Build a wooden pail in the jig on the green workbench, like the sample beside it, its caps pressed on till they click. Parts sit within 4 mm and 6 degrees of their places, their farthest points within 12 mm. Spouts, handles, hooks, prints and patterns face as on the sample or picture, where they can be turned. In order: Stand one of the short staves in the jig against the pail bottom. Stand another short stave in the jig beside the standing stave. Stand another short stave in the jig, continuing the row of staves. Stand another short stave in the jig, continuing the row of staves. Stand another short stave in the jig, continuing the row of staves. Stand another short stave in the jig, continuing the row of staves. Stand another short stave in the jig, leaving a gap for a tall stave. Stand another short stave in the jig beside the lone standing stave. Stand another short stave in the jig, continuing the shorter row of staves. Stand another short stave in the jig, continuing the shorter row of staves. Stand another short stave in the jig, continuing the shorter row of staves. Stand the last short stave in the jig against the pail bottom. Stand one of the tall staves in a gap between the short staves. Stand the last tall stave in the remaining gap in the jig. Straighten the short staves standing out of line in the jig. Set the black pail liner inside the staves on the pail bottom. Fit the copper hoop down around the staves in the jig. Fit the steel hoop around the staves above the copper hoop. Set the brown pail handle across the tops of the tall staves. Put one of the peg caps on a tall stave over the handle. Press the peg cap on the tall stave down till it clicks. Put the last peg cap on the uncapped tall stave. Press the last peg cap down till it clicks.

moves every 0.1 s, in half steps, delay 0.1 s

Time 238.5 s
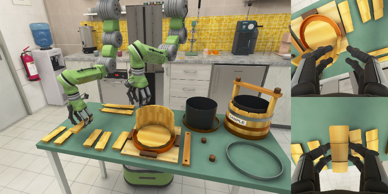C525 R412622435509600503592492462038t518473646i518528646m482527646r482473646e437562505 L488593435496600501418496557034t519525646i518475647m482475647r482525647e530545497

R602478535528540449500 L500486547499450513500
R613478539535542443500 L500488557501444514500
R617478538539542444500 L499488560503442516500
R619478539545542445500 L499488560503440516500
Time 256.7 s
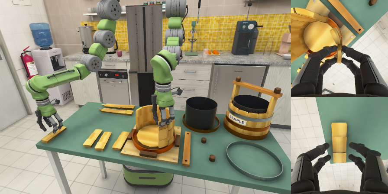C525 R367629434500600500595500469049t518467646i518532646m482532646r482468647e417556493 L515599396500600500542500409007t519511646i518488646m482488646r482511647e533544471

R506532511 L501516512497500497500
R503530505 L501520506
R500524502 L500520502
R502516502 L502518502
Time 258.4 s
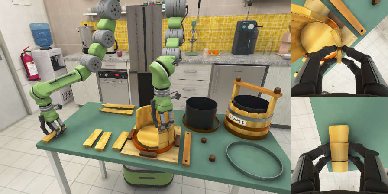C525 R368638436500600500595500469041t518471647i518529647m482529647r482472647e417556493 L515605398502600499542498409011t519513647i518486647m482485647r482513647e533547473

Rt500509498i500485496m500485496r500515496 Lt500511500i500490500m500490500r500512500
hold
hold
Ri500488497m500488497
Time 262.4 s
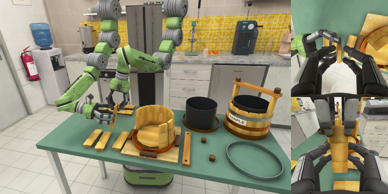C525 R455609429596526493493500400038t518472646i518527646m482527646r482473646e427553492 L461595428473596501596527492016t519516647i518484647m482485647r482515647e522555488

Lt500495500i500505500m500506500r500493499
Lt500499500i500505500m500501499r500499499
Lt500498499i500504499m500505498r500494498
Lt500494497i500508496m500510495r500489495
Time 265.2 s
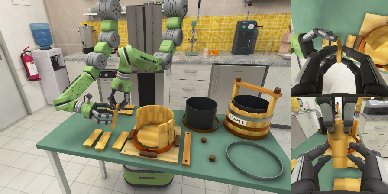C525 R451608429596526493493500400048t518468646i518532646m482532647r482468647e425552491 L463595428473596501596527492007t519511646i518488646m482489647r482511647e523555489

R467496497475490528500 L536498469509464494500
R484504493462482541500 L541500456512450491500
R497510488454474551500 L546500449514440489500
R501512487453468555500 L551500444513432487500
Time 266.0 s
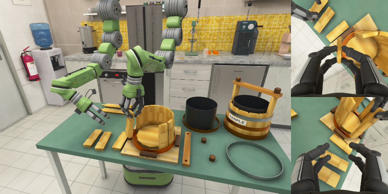C525 R443612425568573496539459418048t518468646i518532646m482533647r482468647e432555497 L482595409486599501577511563007t519511646i518488646m482489647r482511647e524550477

R501516487473446555500 L551498442505430487500
R501514487477444554500 L551498442503430487500
R501514487483442553500 L546498447502434489500
R501516487489442552500 L540500458500444492500
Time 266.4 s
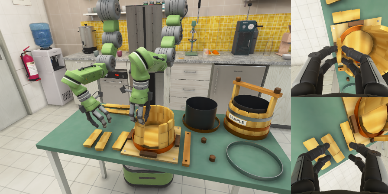C525 R442616422536593498581468450048t518468646i518532646m482533647r482468647e439557498 L492596396495600501535501594007t519511646i518488646m482489647r482511647e524544467

R500522490494448546500 L536502476498460492500
R501534494496460536500 L534506499499474494500
R502544498498476521500 L533510519500486498500
R500550502500490508500 L529512528
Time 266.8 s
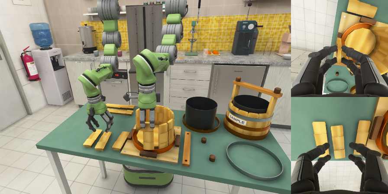C525 R441621419504600500599496485048t518468646i518532646m482533647r482468647e444559497 L500597390500600501504499600007t519511646i518488646m482489647r482511647e525542463

R500540502 L520508524
hold
R500502502 L501500504
hold
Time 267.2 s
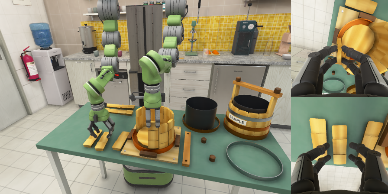C525 R441629419500600501599500490048t518468646i518532646m482533647r482468647e444560496 L504599394500600500502500600007t519511646i518488646m482489647r482511647e528546467

hold
hold
R500498502
L501498504
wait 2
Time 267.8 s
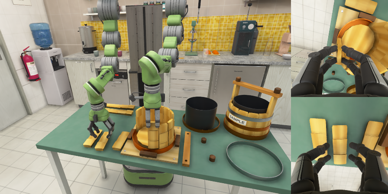C525 R440629419500600501599500490048t518468646i518532646m482533647r482468647e444560496 L504599394500600501502499600007t519511646i518488646m482489647r482511647e528546467

hold
R502510502 L504502509496500499500
R502524502498502502500 L505508515493500497500
R502532502 L505516513495500497500
R504532501 L503518505
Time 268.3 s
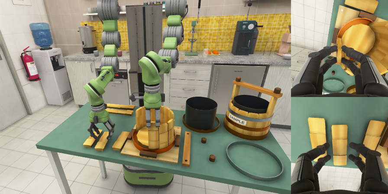C525 R441632419500600500599500489048t518468646i518532646m482533647r482468647e444560496 L505600396501600498502502600007t519511646i518488646m482489647r482511647e528548470

R504524499 L500520502
R504516501 L500520500
hold
R503502503
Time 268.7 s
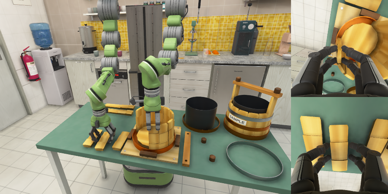C525 R441637419499600500599501489048t518468646i518532646m482533647r482468647e445560495 L505604396502600498502502600007t519511646i518488646m482489647r482511647e528549470

hold
L501500504
Rt500503500i500498500m500497500r500503500 Lt500493497i500510496m500511496r500489496
Rt500505500i500496500m500495500r500505500 Lt500498499i500504499m500504499r500496499
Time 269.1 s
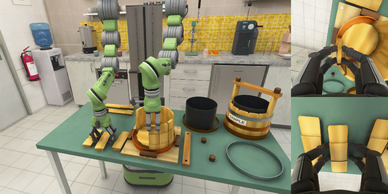C525 R441638419499600500599501489048t518468646i518532646m482533647r482468647e445561495 L505605396502600498502502600007t519511646i518488646m482489647r482511647e528550471

Rm500495500 Lt500501500i500499500m500499500r500501500
Rt500505500i500496500m500495500r500505500 Lt500501500i500499500m500499500r500501500
Rt500501500i500500501m500499500r500501500 Lt500502500i500498500m500498500r500502500
Rt500503499i500495499m500494499r500506499 Lt500502500i500498500m500498500r500502500
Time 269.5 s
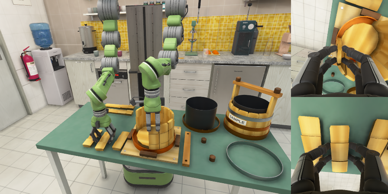C525 R441638419499600500599501489041t518472647i518530646m482529647r482471647e445561495 L505605396502600498502502600010t519513647i518487647m482487647r482513647e528550471

R500498502t500507498i500489497m500489497r500511497 Lt500506500i500494500m500494500r500507500
Rt500509497i500485496m500485496r500514496 Lt500511500i500489500m500489499r500511499
hold
Ri500487497
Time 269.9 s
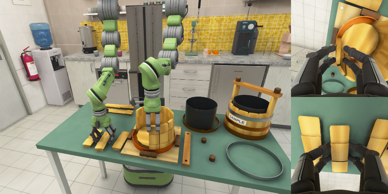C525 R441638419499600500599501489039t518473646i518528646m482528646r482473646e445561495 L505605396502600498502502600021t519519647i518482647m482482647r482518647e528550471

Rt500508498
hold
R500494502 L502494502
R500478502 L502476502
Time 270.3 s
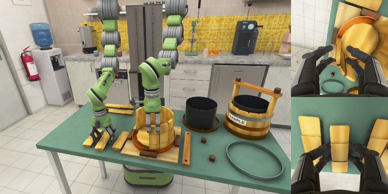C525 R441638419499600500599501489038t518474646i518528646m482527646r482473646e445561495 L505605396502600498502502600034t519525647i518475647m482475646r482525647e528550471

R502456502 L501456504
R505434505502502498500 L499446513498504502500
R511424512507506492500 L495448526497508503500
R521436522515514484500e497490488 L490464549493518508500
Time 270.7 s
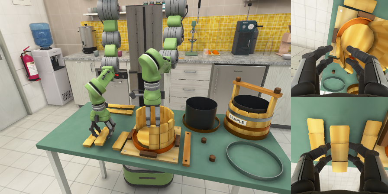C525 R442628419501600501599499488038t518474646i518528646m482527646r482473646e445560496 L504596397500600497504503600034t519525647i518475647m482475646r482525647e528549471

R536454533524522478500e496490480 L484480575490526510500
R551464544534530470500e495480477 L477490601485536514500
R562468556544536466500 L473490619481542516500
R567468563551540464500 L471492627479546517500
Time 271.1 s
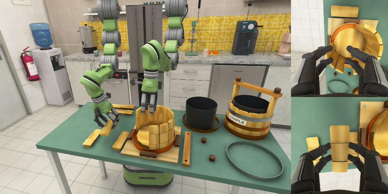C525 R451618427520597517594486469038t518473646i518528646m482527646r482473646e444558494 L500592413491599488524514596034t519525647i518475647m482475646r482525647e531555485

R570468566556540465500 L471492629477546515500
R570468565559536469500 L469492630474546514500
R569470563561534470500e495448470 L470492625474544512500
R564472558558528475500 L473494617474540510500
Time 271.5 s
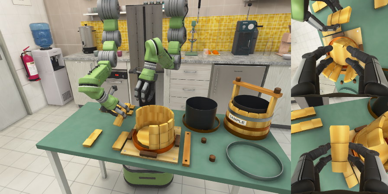C525 R466611441548577543578485439038t518473646i518528646m482527646r482473646e443550491 L493589440475594476551534579034t519525647i518475647m482475646r482525647e541563513

R554474550551522479500 L476494604475534510500
R541482536540516485500 L483496580481526506500
R526488525526510490500 L487496552487518505500e541500538
R513494513513504495500 L493498526
